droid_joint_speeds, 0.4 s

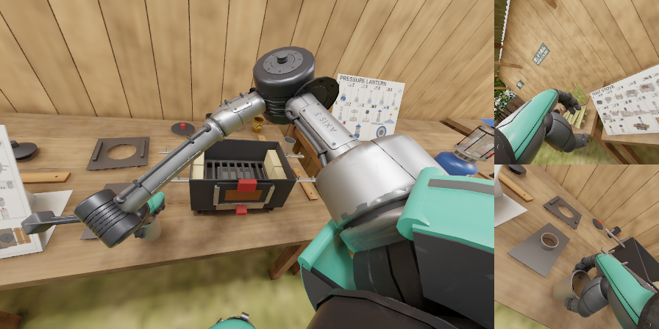R joints 117 26 -122 120 56 -84 131, 473 -81 86, 0 -1 -100, 87 -50 0, 47, tips 15 16 125, 24 77 125, 6 79 125, -10 42 56, -22 42 51. L joints 124 108 -77 123 85 -57 18, 481 436 426, 47 -1 -88, -88 0 -47, 47, tips 15 -16 124, 24 -77 125, 6 -77 126, -10 -40 66, -22 -39 59. Torso joints 149. Base. Head -43 32. Camera 176 -61 533, 47 -58 -66, -66 -73 17

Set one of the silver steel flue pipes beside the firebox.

[-0.06, -0.03, -0.02, -0.04, -0.04, 0.01, 0.01, 0.66, 0.000, 0.000, 0.000, 0.000, 0.000, 0.000, 0.000, 0.000, 0.000, 0.000, 0.000, 0.000, 0.000, 0.000, 0.000, 0.00, 0.00, 0.00, 0.00, 0.00, 0.00, 0.00, 0.51, 0.000, 0.000, 0.000, 0.000, 0.000, 0.000, 0.000, 0.000, 0.000, 0.000, 0.000, 0.000, 0.000, 0.000, 0.000, 0.000, 0.000, 0.000, 0.000, 0.00, 0.00]
